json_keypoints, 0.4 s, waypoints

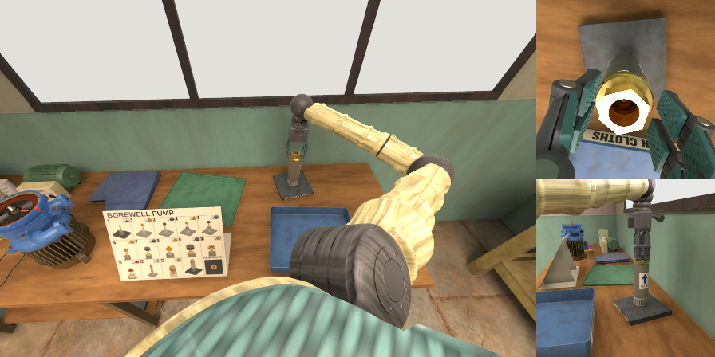R 429 -786 230, 0 0 -100, -88 -47 0, 56. Base. Head -55 45. Camera 96 -88 849, 40 -57 -72, -82 -57 -1
{"arm": {"points": [429.2, -786.0, 350.5, 462.7, -768.3, 230.5, 395.8, -803.6, 230.4]}, "base": [0.0, 0.0, 0.000], "head": [-0.963, 0.792]}

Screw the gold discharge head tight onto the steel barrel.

{"arm": {"points": [429.5, -786.7, 397.1, 480.3, -759.9, 277.1, 378.9, -813.4, 277.0]}, "base": [0.1, 0.0, 0.001], "head": [-0.947, 0.789]}
